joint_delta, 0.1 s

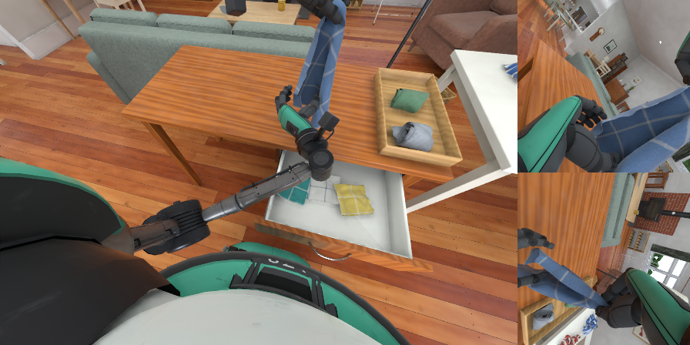R joints 123 0 -102 73 69 -98 19, 565 -7 1126, 14 -81 -57, 89 36 -29, 0, tips 15 41 125, 20 52 126, 4 48 126, -12 47 122, -27 49 109. L joints 26 3 -54 97 109 85 -15, 552 23 964, 99 -15 1, -15 -99 1, 58, tips 15 -11 125, 21 -84 126, 4 -83 125, -12 -83 122, -28 -86 109. Torso joints 242. Base. Head 15 54. Camera 123 19 1276, 46 15 -87, 26 -97 -3

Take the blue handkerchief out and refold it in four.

Rt503520492i500485495m501495497l500500500 L494499497482493495521501t500500500i500500500r500500500l500500500 B500500500
